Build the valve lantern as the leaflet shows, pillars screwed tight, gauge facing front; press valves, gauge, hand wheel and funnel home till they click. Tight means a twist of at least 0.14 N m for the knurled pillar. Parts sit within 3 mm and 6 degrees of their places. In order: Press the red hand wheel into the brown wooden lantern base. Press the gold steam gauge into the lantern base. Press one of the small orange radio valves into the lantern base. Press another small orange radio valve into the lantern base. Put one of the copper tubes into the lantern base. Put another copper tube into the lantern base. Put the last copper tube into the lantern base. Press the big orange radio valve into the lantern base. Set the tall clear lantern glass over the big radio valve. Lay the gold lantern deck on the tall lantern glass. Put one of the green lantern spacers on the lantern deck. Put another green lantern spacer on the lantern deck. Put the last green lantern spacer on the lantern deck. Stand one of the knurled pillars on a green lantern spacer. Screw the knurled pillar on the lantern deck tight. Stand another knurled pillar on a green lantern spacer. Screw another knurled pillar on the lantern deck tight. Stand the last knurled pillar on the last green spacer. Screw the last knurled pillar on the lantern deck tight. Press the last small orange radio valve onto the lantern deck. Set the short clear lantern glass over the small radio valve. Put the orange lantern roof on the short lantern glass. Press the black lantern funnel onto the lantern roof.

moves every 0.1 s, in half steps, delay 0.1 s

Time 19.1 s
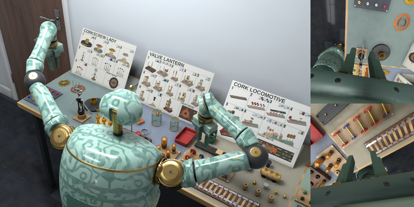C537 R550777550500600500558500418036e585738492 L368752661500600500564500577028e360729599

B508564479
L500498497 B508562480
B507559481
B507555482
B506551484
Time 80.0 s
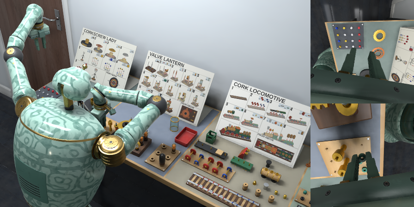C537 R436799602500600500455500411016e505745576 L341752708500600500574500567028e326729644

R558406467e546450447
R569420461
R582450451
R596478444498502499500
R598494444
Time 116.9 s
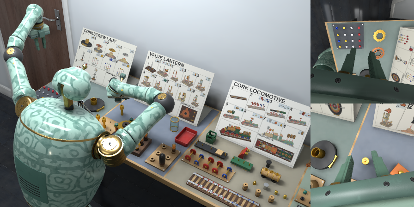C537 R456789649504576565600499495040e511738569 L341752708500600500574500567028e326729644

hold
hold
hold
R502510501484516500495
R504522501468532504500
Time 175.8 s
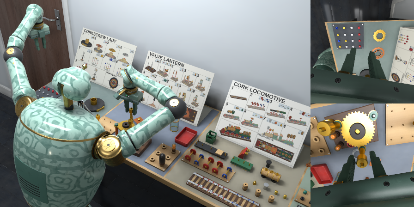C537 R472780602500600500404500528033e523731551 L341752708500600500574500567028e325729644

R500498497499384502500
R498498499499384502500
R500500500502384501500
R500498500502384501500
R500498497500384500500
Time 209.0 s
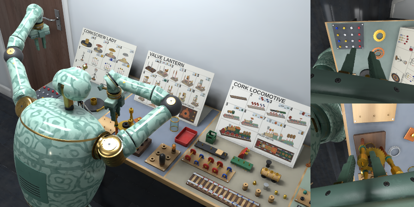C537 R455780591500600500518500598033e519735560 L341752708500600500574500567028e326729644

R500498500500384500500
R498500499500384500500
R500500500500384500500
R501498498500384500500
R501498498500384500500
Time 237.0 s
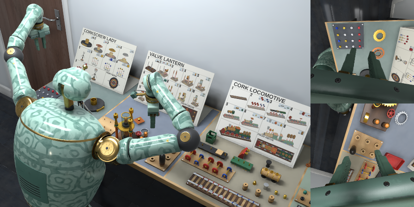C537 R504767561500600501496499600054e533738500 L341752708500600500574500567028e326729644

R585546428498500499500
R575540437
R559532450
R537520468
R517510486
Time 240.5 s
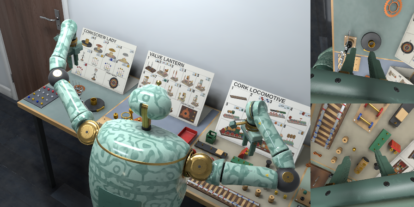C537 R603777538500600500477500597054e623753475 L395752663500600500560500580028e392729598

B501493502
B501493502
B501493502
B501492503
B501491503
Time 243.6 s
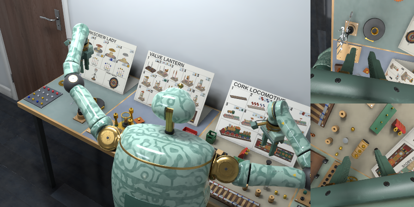C537 R625777539500600500472500596054e648753477 L411752653500600500556500583028e411729587

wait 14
R525494505500500500488
R552490512
R578486518
R597482523
R610480526501498498500
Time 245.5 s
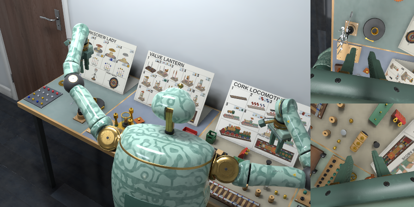C537 R638775542499600500472500596042e648752478 L411752653500600500556500583028e411729587

R616480526
R618480527500498497500
R618480527
R618484527
R618492527
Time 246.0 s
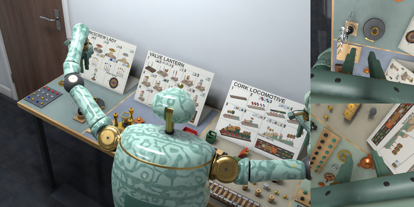C537 R670769549499600500471500596042e648744489 L411752653500600500556500583028e411729587

R612520525
R600550523500498497500
R578578518
R557596513
R532596505
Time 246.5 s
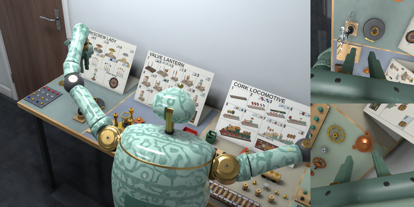C537 R696782555498600499470500595042e647746507 L411752653500600500556500583028e411729587

R512588502
R503574500
R500560500
R500534500
hold
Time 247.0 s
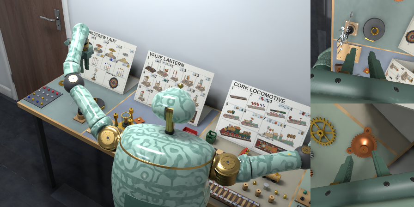C537 R698803556500600499470500595042e649755504 L411752653500600500556500583028e411729587

hold
hold
R502510501
R503522503
R502528504
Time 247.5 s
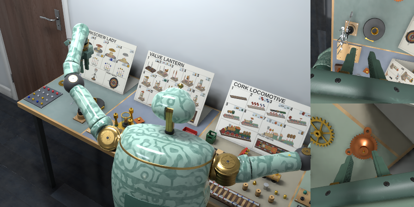C537 R699805556500600500470500595042e649756505 L411752653500600500556500583028e411729587

R502530504
R503538503
R500542500
R498528499
hold
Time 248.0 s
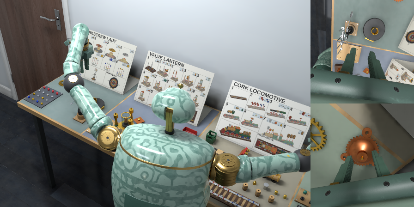C537 R699815557500600500470500595042e649760505 L411752653500600500556500583028e411729587

R501498498
hold
hold
R498498499501500498460
R498498499501500498460
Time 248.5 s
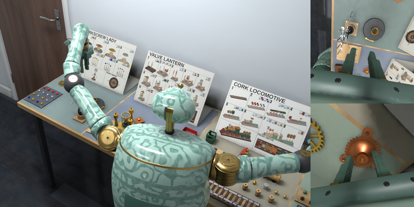C537 R699815557500600500470500595042e649760505 L411752653500600500556500583028e411729587

R501500498500500500467
R500500500
R498494499
R500472497
R499442494
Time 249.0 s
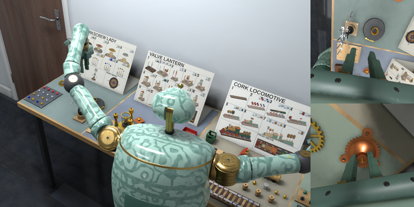C537 R699814557500600500470500595023e649759505 L411752653500600500556501583028e411729587

R487414484
R473400470500498500500
R452406448
R434420430499496502500
R421430427
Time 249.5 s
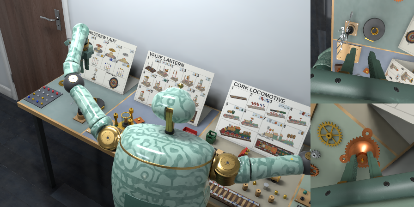C537 R692791548502600501469500595023e649753488 L411752653500600500556500583028e411729588

R409436438499496504500
R396448469499494504500
R385460504
R382474533499496502500
R383482551499496502500
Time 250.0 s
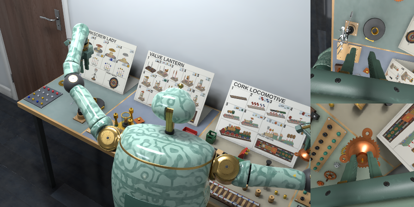C537 R664777540501600501465500594023e648754478 L411752652500600500556500583028e411729587

R383486557e501472545
R383488559500496503500e502468554
R382486555e502472564
R380486551e498474568
R377486546502498501500
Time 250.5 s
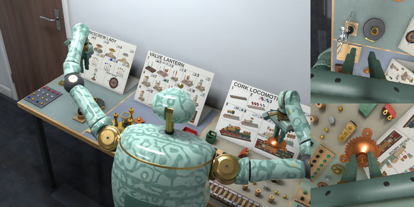C537 R633774556501600500463500593023e648747493 L411752653500600500556500583028e411729587

R376486540502496501500
R375486535
R374484531500498503500
R372484529
R374484531
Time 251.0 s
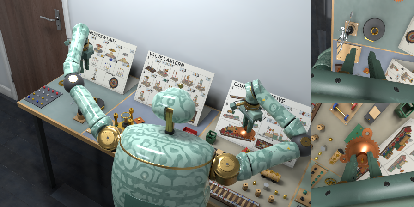C537 R599770566501600500461500592023e643741519 L411752653500600500556500583028e411729587

R372486532500498503500
R371486531
R372486529499498502500
R373484528
R372484529502498501500
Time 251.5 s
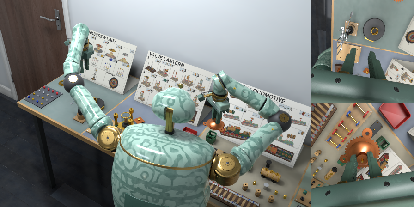C537 R565766575501600499460501591023e622736547 L411752653500600500556500583028e411729587

R374484531
R372484529
R373486528500498503500
R376486527e386490538
R383486528502498501500e387490526
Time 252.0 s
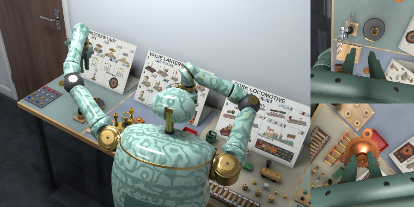C537 R531762584501600499458501591023e592730563 L411752653500600500556500583028e411729587

R404490522
R429492514
R462496508
R487498503
hold
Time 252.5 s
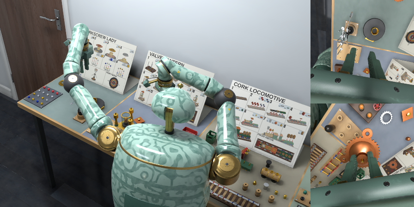C537 R512760589501600500458500591023e576728564 L411752653500600500556500583028e411729587

hold
hold
B499505500
B496513501
B494521502
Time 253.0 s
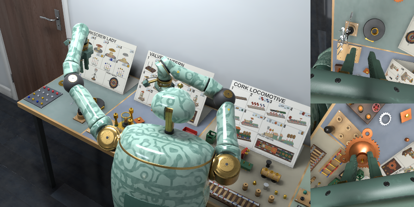C537 R510760589500600500458500591023e573728565 L408752653499600500556501583028e408729587

B492528502
B490534502
B489538502
B488541502
B488542503
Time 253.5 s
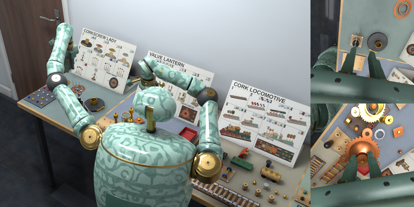C537 R488760590500600500457500590023e552728566 L386752653500600500555500583028e387729588

B489540503
B490536502
B491531502
B493524502
B496515501
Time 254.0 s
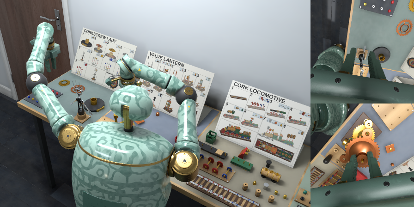C537 R468760591501600500456500590023e532728568 L365753653500600500555500584028e367729588

B498507500
hold
hold
hold
hold
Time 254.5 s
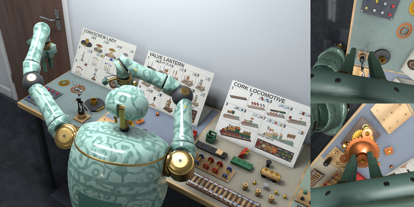C537 R466760591500600500456500590023e530728568 L364752653500600500555500584028e365729588

hold
hold
R501512498
R503524500
R504528501
R501524498
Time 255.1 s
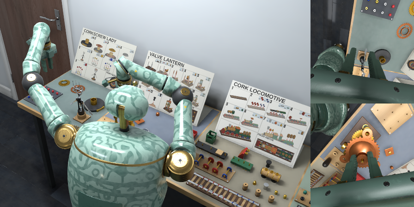C537 R467763591500600500456500590023e532732569 L364752653500600500555500584028e365729588

R500518497
R500514497
R500514500
R501512498
R501506498
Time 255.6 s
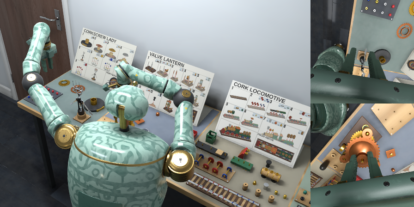C537 R467769592500600500456500590023e533735570 L364752653500600500555500584028e365729588

hold
hold
hold
R501502498500500500521
hold
hold
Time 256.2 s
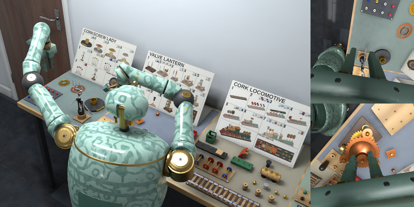C537 R467769591500600500456500590044e533736571 L364752653500600500555500584028e365729588

hold
R501484498
R504458498
R529456493
R571480483
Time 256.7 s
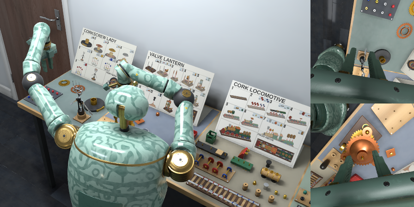C537 R468764591500600500456500590044e535731569 L364752653500600500555500584028e365729588

R602506478
R614520475
R617528475e614534472
R617530475e609534463
R618530473498502499500e606530450
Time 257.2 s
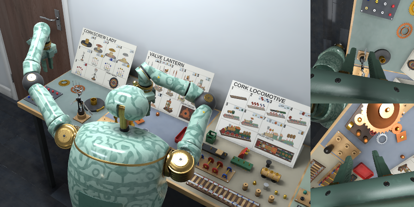C537 R497768585499600501456499590044e565738562 L364752653500600500555500584028e365729588

R618530473e602528439
R618530473
R618530473
R618530473
R617530475
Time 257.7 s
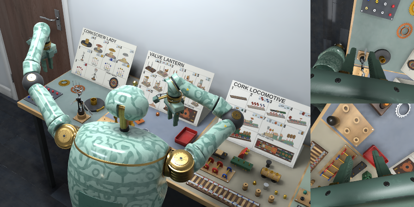C537 R529776578499600501457499590044e591745540 L364752653500600500555500584028e365729588

R618530476
R620530474
R618530473498502499500
R618530473
R618530476
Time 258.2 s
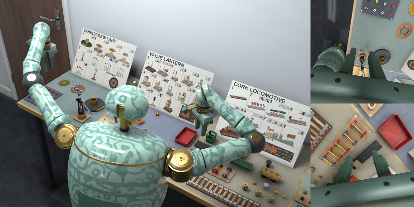C537 R561784571499600500458499591044e604751513 L364752653500600500555500584028e365729588

R618530476
R620530474
R620532474
R618532476
R620530474
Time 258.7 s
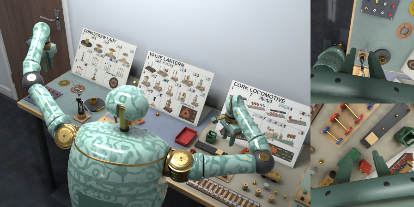C537 R594793564499600500458499591044e606756494 L364752653500600500555500584028e365729588

R620530474500502497500
R620532474
R618530476
R616530476
R595534480
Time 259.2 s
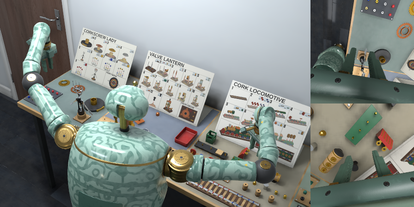C537 R626801558499600500459499591044e606758489 L364752653500600500555500584028e365729588

R564544485
R535538492
R514518496
hold
hold
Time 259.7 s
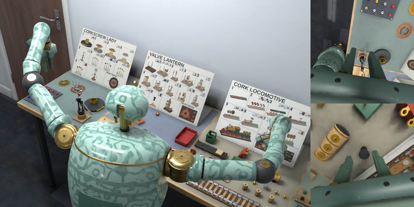C537 R638809555500600500459500591044e606759490 L364752653500600500555500584028e365729588

hold
R499512504
R499526507
R501536506
R499538502
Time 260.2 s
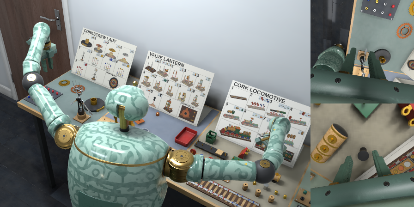C537 R638813556500600500459500591044e606760491 L364752653500600500555500584028e365729588

R498524499
hold
hold
R500498500
R500500500500500500460
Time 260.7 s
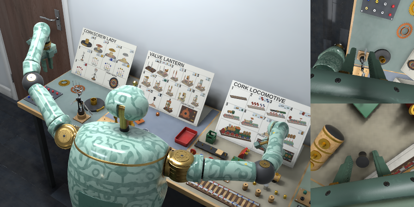C537 R638818556500600500459500591044e606761491 L364752653500600500555500584028e365729588

R500500500500500500460
R500498500500500500468
hold
R498494499
R498472499
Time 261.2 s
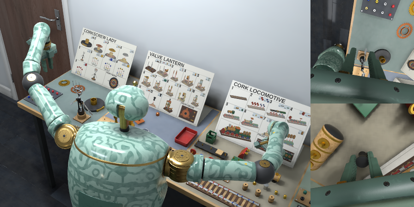C537 R638817556500600500459500591024e606761491 L364752653500600500555500584028e365729588

R497444500
R479422503
R452416507
R418432515
R391456522e502486501
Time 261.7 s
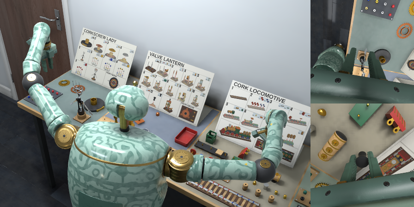C537 R628799558501600500459500591024e606758490 L364752653500600500555500584028e365729588

R379468524e501484506
R377468523e500488516
R377468523
R377470523
R377470523
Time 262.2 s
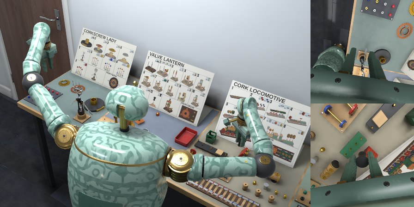C537 R595790565501600500459500591024e606754496 L364752653500600500555500584028e365729588

R377470523500502503500
R377470523
R377468523
R377468523
R377470523
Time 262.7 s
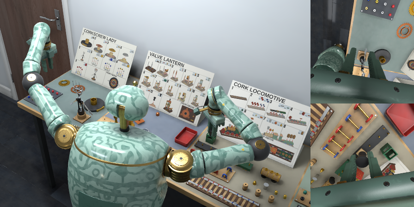C537 R562782572501600500460500592024e602749517 L364752653500600500555500584028e365729588

R376470525
R374468523
R376468522
R377470523
R377470523
